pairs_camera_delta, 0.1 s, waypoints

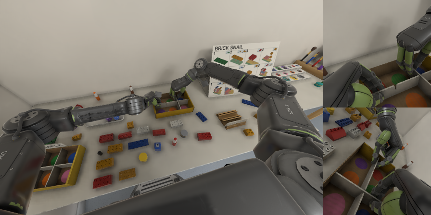R 87 -62 665, -8 63 77, -98 10 -19, 0, tips 16 39 124, 24 53 125, 8 53 125, -10 43 56, -22 42 50. L -15 -20 628, 50 40 77, 15 83 -54, 0, tips 15 -40 125, 23 -55 125, 7 -53 125, -10 -43 56, -22 -42 51. Base. Head -15 51. Camera 518, 0 -62 -78

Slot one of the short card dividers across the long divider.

R: position x=+0 y=+0 z=+0 rotation rx=+0.1 ry=+0.4 rz=-0.1 grip=+11 thumb thumb_x=+0 thumb_y=-7 thumb_z=+0 index index_x=+1 index_y=+8 index_z=+0 middle middle_x=+0 middle_y=+8 middle_z=+0 ring ring_x=+0 ring_y=-1 ring_z=+2 little little_x=+0 little_y=+0 little_z=+0 | L: position x=+0 y=+0 z=+0 rotation rx=-0.4 ry=-0.2 rz=-0.3 grip=+14 thumb thumb_x=+0 thumb_y=+10 thumb_z=+0 index index_x=+0 index_y=-10 index_z=+0 middle middle_x=+0 middle_y=-10 middle_z=+0 ring ring_x=+0 ring_y=+1 ring_z=+2 little little_x=+0 little_y=+1 little_z=+1 | base forward=+0 left=-1 turn_left=+0.0 | head pan=+0.6 tilt=-0.2
